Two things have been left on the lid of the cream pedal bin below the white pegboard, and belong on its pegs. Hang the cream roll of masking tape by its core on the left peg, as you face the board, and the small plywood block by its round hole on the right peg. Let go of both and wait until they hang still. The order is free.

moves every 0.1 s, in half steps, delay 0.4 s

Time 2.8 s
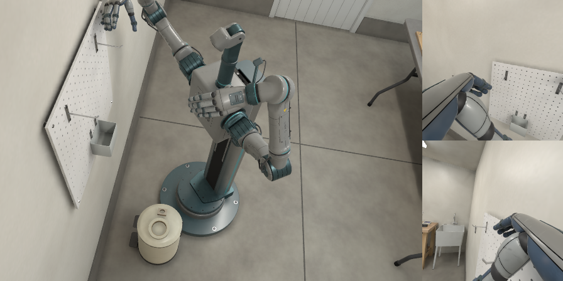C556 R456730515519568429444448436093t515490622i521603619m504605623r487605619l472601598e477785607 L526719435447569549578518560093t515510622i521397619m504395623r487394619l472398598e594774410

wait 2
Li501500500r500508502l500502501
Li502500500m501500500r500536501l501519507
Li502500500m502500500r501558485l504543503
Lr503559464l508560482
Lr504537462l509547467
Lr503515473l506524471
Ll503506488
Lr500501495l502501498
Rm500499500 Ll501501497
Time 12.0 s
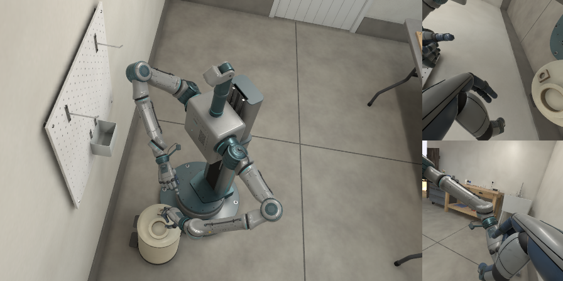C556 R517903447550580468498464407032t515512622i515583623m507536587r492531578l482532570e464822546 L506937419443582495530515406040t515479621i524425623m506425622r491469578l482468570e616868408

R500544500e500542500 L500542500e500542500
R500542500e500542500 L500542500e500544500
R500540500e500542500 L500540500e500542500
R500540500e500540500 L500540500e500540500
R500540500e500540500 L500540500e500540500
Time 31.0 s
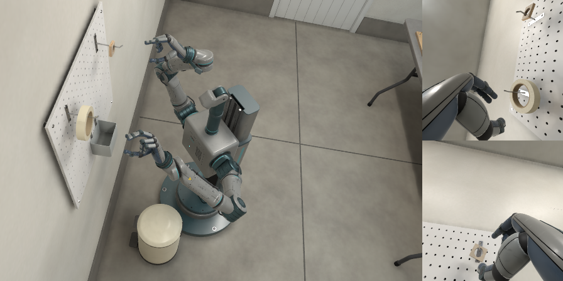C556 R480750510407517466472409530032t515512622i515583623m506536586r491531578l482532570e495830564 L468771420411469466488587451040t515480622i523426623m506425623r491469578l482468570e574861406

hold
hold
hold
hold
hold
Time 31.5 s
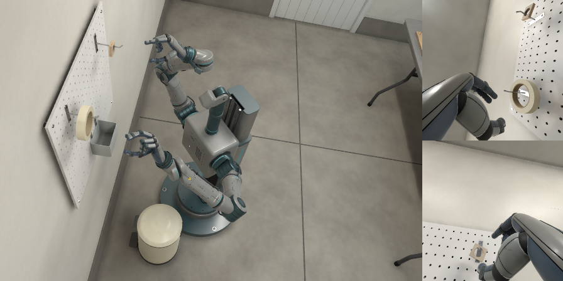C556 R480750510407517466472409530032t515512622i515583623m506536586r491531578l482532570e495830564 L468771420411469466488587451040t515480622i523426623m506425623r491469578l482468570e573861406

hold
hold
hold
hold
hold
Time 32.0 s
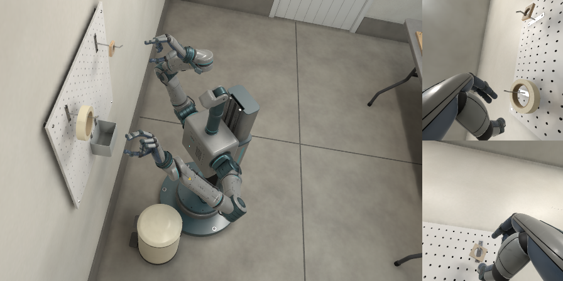C556 R480750510407517466472409530032t515512622i515583623m506536586r491531578l482532570e495830564 L468771420411469467488587451040t515480622i523426623m506425623r491469578l482468570e573861406

hold
hold
hold
hold
hold
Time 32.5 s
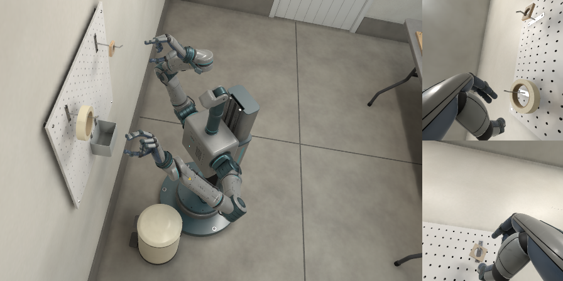C556 R480750510407517466472409530032t515512622i515583623m506536586r491531578l482532570e495830564 L468771420411469467488587451040t515480622i523426623m506425623r491469578l482468570e573861406

done
